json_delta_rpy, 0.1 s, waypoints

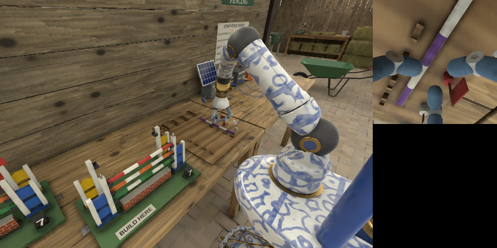R 502 -204 897, 1 0 -100, 0 -100 0, 31, tips 0 -23 133, 20 12 132, -20 12 132. Base. Camera 38 543 1407, 59 -61 -53, -72 -69 0

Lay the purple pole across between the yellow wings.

{"arm": {"position": {"x": 0.1, "y": 0.1, "z": -17.9}, "rotation": {"roll": 0.2, "pitch": -0.2, "yaw": 0.5}, "thumb": {"thumb_x": 0.0, "thumb_y": 0.4, "thumb_z": 0.3}, "index": {"index_x": 0.7, "index_y": 0.5, "index_z": -0.2}, "middle": {"middle_x": -0.8, "middle_y": 0.5, "middle_z": -0.1}}, "base": {"forward": -0.1, "left": 0.1, "turn_left": 0.0}}
